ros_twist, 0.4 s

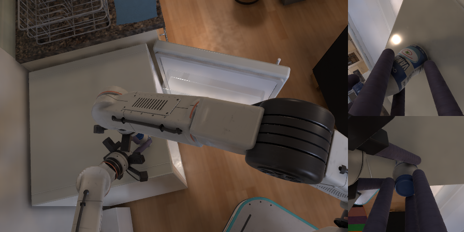R 700 -108 951, 0 -1 -100, 100 -2 0, 32. L 699 -96 889, 6 -71 -70, -6 70 -71, 50. Camera 409 -34 1744, 27 -22 -94, -84 -54 -11

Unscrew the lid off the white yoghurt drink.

right_twist: {linear: {x: -0.001, y: 0.000, z: 0.001}, angular: {x: 0.00, y: 0.01, z: 1.28}}
right_gripper: {position: 0.000}
left_twist: {linear: {x: 0.000, y: 0.000, z: 0.000}, angular: {x: 0.00, y: 0.00, z: 0.00}}
left_gripper: {position: 0.038}
